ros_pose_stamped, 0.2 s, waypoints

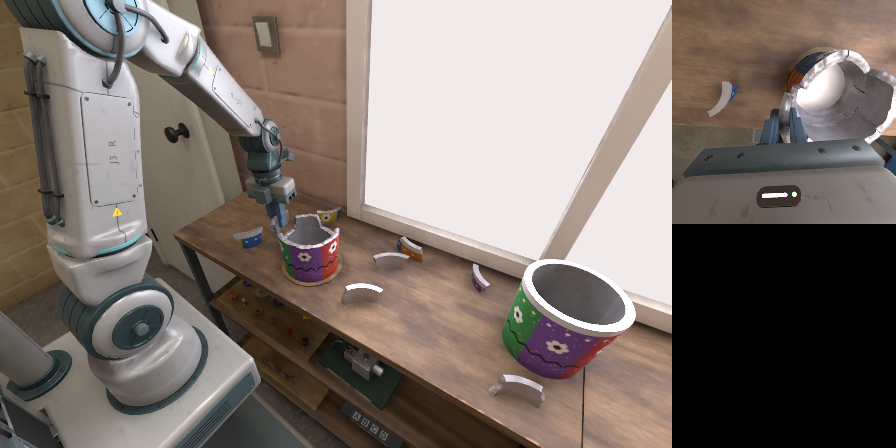R 435 73 124, 1 -6 -100, 25 -97 6, 13. Camera 35 -432 579, 63 50 -60, 61 -80 -2
pose: {position: {x: 0.4352, y: 0.0726, z: 0.1237}, orientation: {x: 0.992, y: 0.126, z: -0.001, w: 0.031}}
gripper: {position: 0.0127}

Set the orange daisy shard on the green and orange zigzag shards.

pose: {position: {x: 0.4373, y: 0.0666, z: 0.1237}, orientation: {x: 0.992, y: 0.124, z: -0.001, w: 0.033}}
gripper: {position: 0.0001}
